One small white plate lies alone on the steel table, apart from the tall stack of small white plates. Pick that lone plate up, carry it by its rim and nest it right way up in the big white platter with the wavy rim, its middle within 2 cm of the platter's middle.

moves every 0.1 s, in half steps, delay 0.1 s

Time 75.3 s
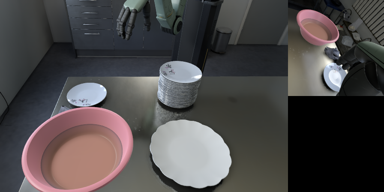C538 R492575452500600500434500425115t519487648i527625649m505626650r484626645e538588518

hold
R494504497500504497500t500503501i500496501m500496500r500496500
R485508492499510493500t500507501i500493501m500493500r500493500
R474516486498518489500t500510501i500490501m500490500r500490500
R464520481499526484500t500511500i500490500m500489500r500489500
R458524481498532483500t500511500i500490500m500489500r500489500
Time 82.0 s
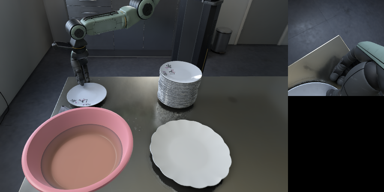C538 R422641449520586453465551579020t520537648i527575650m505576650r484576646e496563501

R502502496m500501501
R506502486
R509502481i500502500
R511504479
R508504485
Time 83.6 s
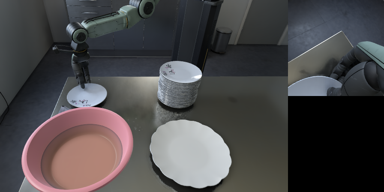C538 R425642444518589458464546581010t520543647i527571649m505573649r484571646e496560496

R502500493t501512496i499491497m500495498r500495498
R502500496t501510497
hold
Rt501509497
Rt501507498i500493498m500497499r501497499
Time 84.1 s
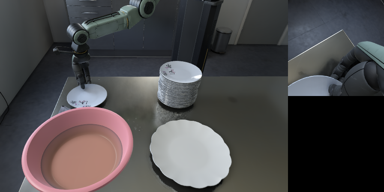C538 R425642443518589458464545582003t520548646i527569649m505570649r483569645e496560495

Rt501505498i500494498
R500500500499500499500t502514494i500489496m500495498r501496499
R500498500490500495500t503527487i500482492m501491496r501494498
R500494500482500492500t504529486i499481492m501491496
R500492500478500490500t504529486i499481492m501491496r500494498
R500492500475500488500m500491496
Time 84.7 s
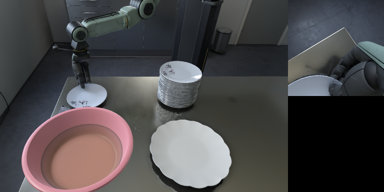C538 R425641442521584450466555577000t520549645i527567648m506568648r484568645e496562498

R500494500475500488500t504529486i500481492
R499494501474500489500i500480492m500491497r501496498
R499494501474500489500t503529486
R500496503474500489500
R498496504472500487500t502531485i496481492m501491497r500498499
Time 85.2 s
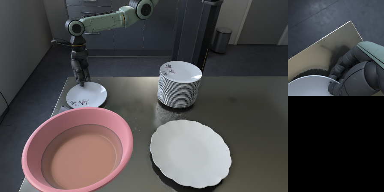C538 R426639441530566431473575560000t521549646i531565648m505566648r485565644e495564506

R498496504474500486500
R497492503474500489500t502533484
R500492503474500489500t503534483i496481491m501491496
R501494504472500487500
R498492504472500487500
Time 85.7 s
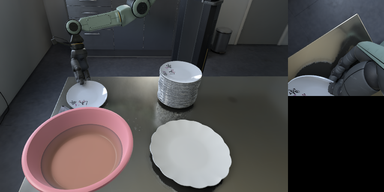C538 R426637441536543417483590539000t520549647i527565648m506565649r484564644e491564512

R498492504474500489500
R497482503475500490500t506535482i502480492r500501501
R500470503478500490500r500499500
R501464501485500492500
R501466501
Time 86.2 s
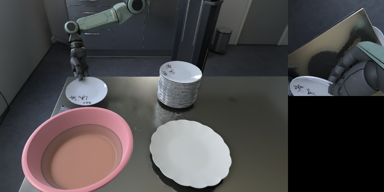C538 R425631442539520410492598518000t520548647i530563649m506565649r484564644e486561516

R500476500497500500500i496483492r500497499
R500488500
hold
hold
hold
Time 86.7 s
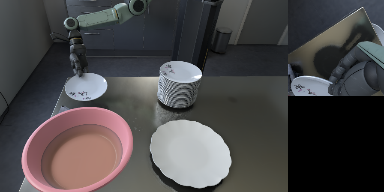C538 R425627442539518410492598517000t520548647i527564649m506565648r484563644e488563518

R503484497499500499500
R509466495
R518446487497496500500
R529434479
R544432465499494499500
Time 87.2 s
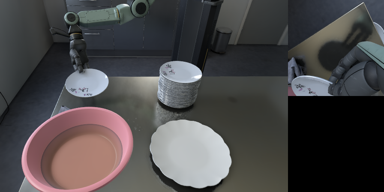C538 R428618440540518410492598516000t520548647i527564649m506565648r484563644e491566518

R560440456497492497500
R569450448496492498500
R573460444497492500500
R576470441499490499500
R579478441497490497500
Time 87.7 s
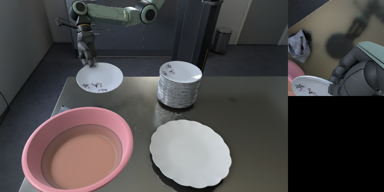C538 R446604426546519413491598516000t520548647i527564649m506565648r484563644e501572514

R579484441497492497500
R579488441496492498500
R581492440497492500500
R579494439499492499500
R581496440499492499500t505537481m500492497r501497499
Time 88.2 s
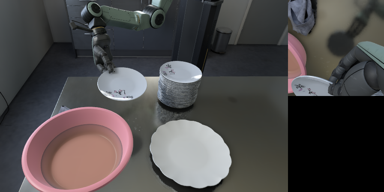C538 R468600410552518416490598515000t520548647i527564649m506565648r484563644e511576508

R579500441499492499500
R579500441499494499500
R579500441499494499500
R579502441497492500500
R578504440500492500500
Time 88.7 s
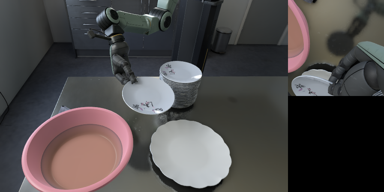C538 R491601393557518420490598514000t520548647i527564649m506565649r485562644e519577502

R578508440500494500500
R578512443500494500500
R576520444501494501500
R572526445501494501500
R567538449503494503500
